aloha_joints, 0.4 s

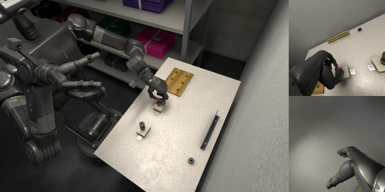R joints 70 22 -27 124 9 -86 126, 523 -115 1365, 73 68 11, 68 -74 4, 96, tips 15 -12 123, 21 106 124, 4 106 125, -13 107 122, -28 104 102. L joints 56 26 -47 101 28 -93 60, 557 118 942, 3 -12 -99, -98 -19 0, 5, tips 18 -32 107, 18 -59 108, 7 -45 63, -10 -42 56, -22 -42 51. Torso joints 295. Base. Camera 798 -297 1652, -36 46 -81, 86 49 -11
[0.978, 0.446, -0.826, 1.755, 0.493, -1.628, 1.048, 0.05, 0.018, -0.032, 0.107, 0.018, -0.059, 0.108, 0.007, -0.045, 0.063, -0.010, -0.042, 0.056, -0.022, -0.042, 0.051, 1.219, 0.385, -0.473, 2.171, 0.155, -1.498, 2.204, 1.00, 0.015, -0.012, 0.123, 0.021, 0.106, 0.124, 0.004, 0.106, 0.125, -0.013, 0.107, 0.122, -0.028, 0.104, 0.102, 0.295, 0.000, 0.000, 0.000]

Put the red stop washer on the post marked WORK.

[0.973, 0.448, -0.825, 1.753, 0.492, -1.622, 1.046, 0.00, 0.018, -0.038, 0.103, 0.020, -0.051, 0.104, 0.007, -0.045, 0.063, -0.011, -0.043, 0.056, -0.022, -0.042, 0.051, 1.219, 0.385, -0.473, 2.171, 0.154, -1.498, 2.204, 1.00, 0.015, -0.012, 0.123, 0.021, 0.106, 0.124, 0.004, 0.106, 0.125, -0.013, 0.107, 0.122, -0.028, 0.104, 0.102, 0.295, 0.000, 0.000, 0.000]
